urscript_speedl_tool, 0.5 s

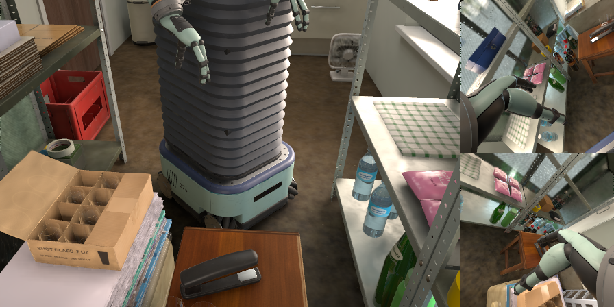R -82 300 768, 0 100 0, 66 0 -75, 81, tips 13 -10 103, 18 89 104, 3 90 105. L 136 250 967, 0 100 0, -66 0 76, 81, tips 32 0 105, 18 -94 102, 3 -95 105. Camera 1012, 0 55 83, 100 0 0

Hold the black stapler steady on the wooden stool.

speedl(in_tool([0.000, 0.000, 0.000, 0.00, 0.00, 0.00]), a=5) # right
rq_move(0) # right
set_thumb([0.000, 0.000, 0.000]) # right
set_index([0.000, 0.000, 0.000]) # right
set_middle([0.000, 0.000, 0.000]) # right
speedl(in_tool([0.000, 0.000, 0.000, 0.00, 0.00, 0.00]), a=5) # left
rq_move(174) # left
set_thumb([-0.007, -0.122, -0.070]) # left
set_index([0.006, -0.033, -0.030]) # left
set_middle([0.000, -0.047, -0.031]) # left
